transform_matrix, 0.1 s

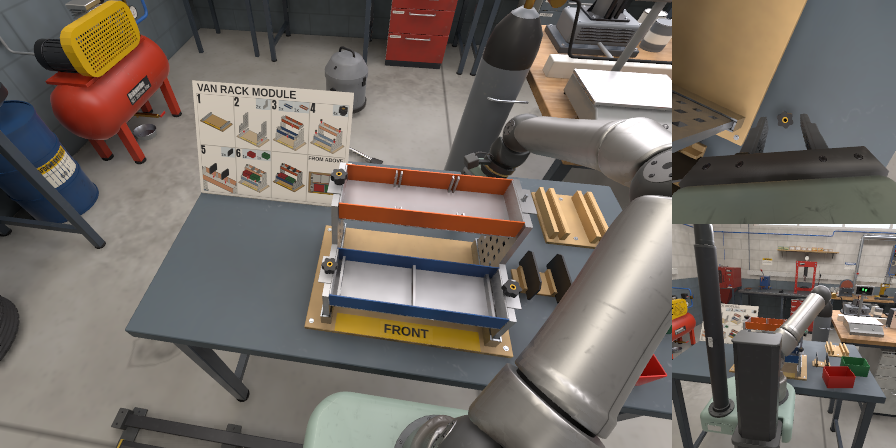R 594 -81 57, -16 28 -95, 87 50 0, 46. Base. Camera 8 161 682, 62 9 -78, 14 -99 0
matrix: -0.469 0.869 -0.161 0.594 0.823 0.495 0.279 -0.081 0.322 -0.001 -0.947 0.057; gripper: 0.046
base: 0.000 0.000 0.000

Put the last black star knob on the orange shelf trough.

matrix: -0.469 0.869 -0.161 0.596 0.823 0.495 0.279 -0.083 0.322 -0.001 -0.947 0.040
